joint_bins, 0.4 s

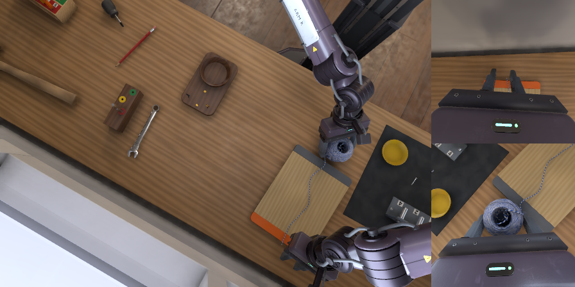R joints 13 15 -72 91 -7 -49 32, 340 136 30, 33 43 -84, 78 -62 -2, 78. L joints 69 26 -97 58 -43 -21 116, 666 183 91, 43 0 -90, 0 -100 0, 30. Torso joints 929. Base. Camera 624 -96 838, -11 -6 -99, -60 80 1

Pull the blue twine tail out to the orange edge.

128 128 129 128 127 128 128 161 135 156 135 164 115 121 134 70 128 128 128 128
